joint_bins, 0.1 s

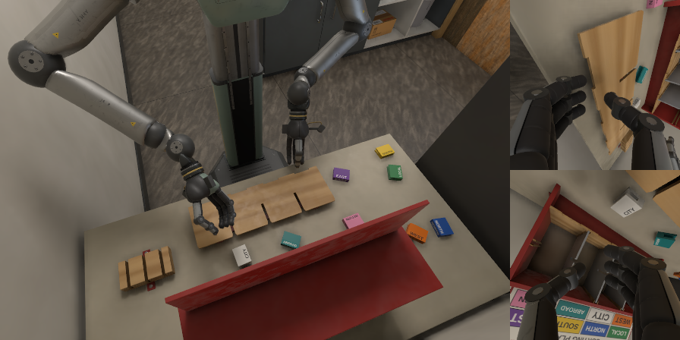R joints 58 63 -111 110 27 -36 -48, 588 -265 163, 85 16 -50, -42 78 -46, 24, tips 0 -22 144, 23 20 147, 0 20 147, -23 20 147. L joints 1 35 -66 114 29 -50 -154, 412 56 59, 64 -24 -73, 69 -24 68, 23, tips 0 22 145, 23 -20 146, 0 -20 146, -23 -20 146. Torso joints 932. Base. Camera 873 -249 858, -51 16 -85, 34 94 -2

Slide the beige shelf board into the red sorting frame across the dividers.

128 134 121 135 128 130 100 49 128 128 128 128 128 128 128 128 128 128 128 128 128 128 128 127 128 129 128 48 128 128 128 128 128 128 128 128 128 128 128 128 129 128 128 128
